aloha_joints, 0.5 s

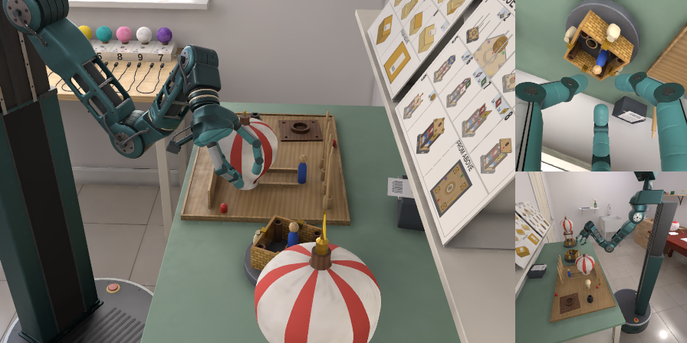R joints -13 31 115 -44 -106 -108, 592 34 204, 53 9 -84, -23 97 -5, 36, tips 0 -26 152, 23 13 152, -23 13 152. Torso joints 694. Base. Camera 1144 -758 838, -46 70 -54, 83 55 1
[-0.220, 0.547, 2.015, -0.766, -1.855, -1.886, 0.24, 0.000, -0.026, 0.152, 0.023, 0.013, 0.152, -0.023, 0.013, 0.152, 0.694, 0.000, 0.000, 0.000]

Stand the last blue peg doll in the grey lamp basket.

[-0.223, 0.547, 2.019, -0.769, -1.858, -1.887, 0.24, 0.000, -0.026, 0.153, 0.023, 0.013, 0.152, -0.023, 0.013, 0.152, 0.694, 0.039, 0.006, 0.299]
